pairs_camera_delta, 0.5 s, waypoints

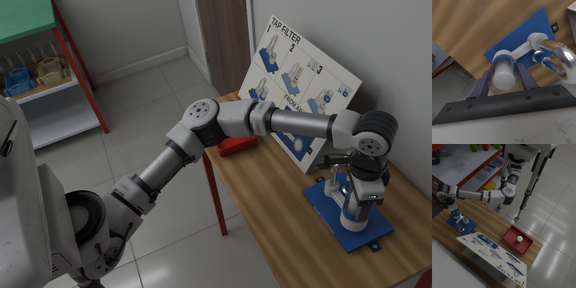R 316 132 812, 14 68 72, 0 -73 68, 56. Camera 840, -14 -68 -72

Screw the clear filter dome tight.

position x=+1 y=-1 z=-1 rotation rx=-2.1 ry=-9.9 rz=-11.5 grip=+14
